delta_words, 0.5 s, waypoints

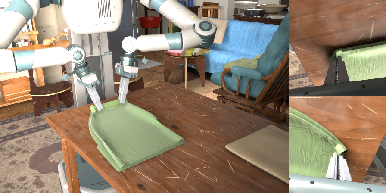R -219 538 1237, 27 96 10, -57 7 82, 5. L -123 539 1304, -19 96 -21, 57 -7 -82, 3. Base. Camera 567, -1 37 93, 100 3 0

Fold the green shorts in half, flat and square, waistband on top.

R right 20 up 56 near 29 tipaway 0 close 5 L right 21 up 57 near 29 tipaway 1 close 3 B500500500
